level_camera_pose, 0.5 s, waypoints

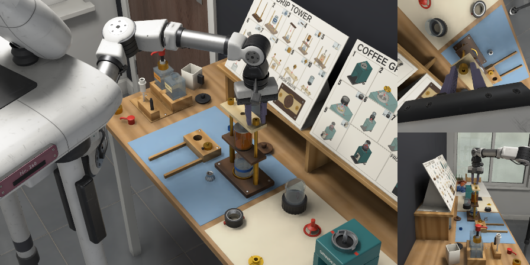R 102 1069 1384, 0 100 0, -99 0 -15, 28. Camera 1329, -3 62 78, 100 5 0
R526767596500600500401500485028

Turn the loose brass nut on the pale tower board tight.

R525767596500600500430500428016
